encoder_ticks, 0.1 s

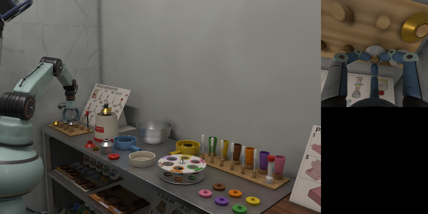R joints -43 53 60 -8 59 -24, 455 443 36, 1 0 -100, 34 94 0, 24, tips 0 -19 134, 18 11 134, -17 10 134. Torso joints 214. Base. Camera -517 -1433 567, 68 71 -20, 72 -69 1
1563,2649,2734,1955,2724,1778,24,0,-19,134,18,11,134,-17,10,134,214,0,0,2048

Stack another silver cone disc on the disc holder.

1563,2651,2735,1955,2723,1778,22,0,-21,132,16,9,130,-15,9,130,214,0,0,2048
